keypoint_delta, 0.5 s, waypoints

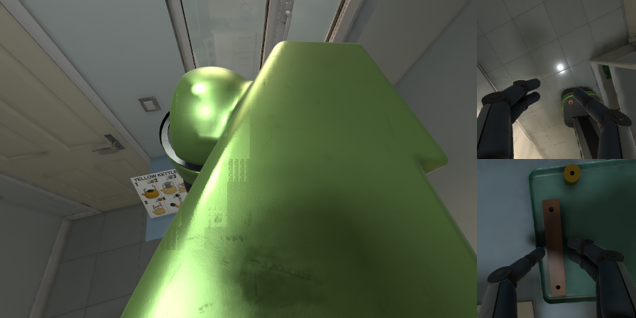R -144 999 635, -6 97 25, 97 0 24, 34, tips 0 -26 145, 12 25 146, -12 25 147. L -611 822 -286, -10 99 3, 27 0 96, 50, tips 0 35 145, 12 -33 146, -12 -33 146. Base. Head -85 57. Camera 1030, 0 83 55, 100 0 0

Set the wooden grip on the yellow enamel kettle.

R505503500496500500504500502t500499500i500500501m500500499 L500500499501500505499500497t500500500i500500500m500500500 B500500500
